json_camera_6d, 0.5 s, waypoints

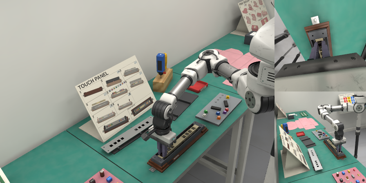R 108 262 1241, 6 85 52, -73 -32 60, 12. Base. Camera 919, -6 -85 -52
{"arm": {"position": [0.108, 0.262, 1.241], "rotation": [-0.677, 0.416, -0.607, -0.733, -0.316, 0.602], "gripper": 0.012}, "base": [0.000, 0.000, 0.000]}

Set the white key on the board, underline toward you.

{"arm": {"position": [0.108, 0.255, 1.237], "rotation": [-0.679, 0.415, -0.605, -0.731, -0.317, 0.604], "gripper": 0.027}, "base": [0.000, 0.000, 0.000]}
